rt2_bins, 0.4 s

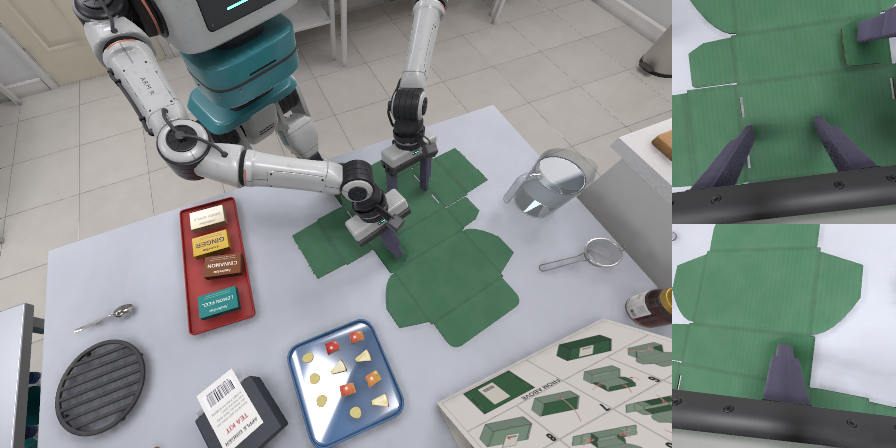R 664 -48 784, 39 17 -91, -20 -94 -26, 0. L 574 103 777, 26 -5 -96, -19 -98 0, 89. Base. Camera 800 -339 1496, -36 29 -88, 68 73 -4

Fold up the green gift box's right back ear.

0 115 136 139 126 128 129 175 128 128 128 127 128 129 157 128 128 128
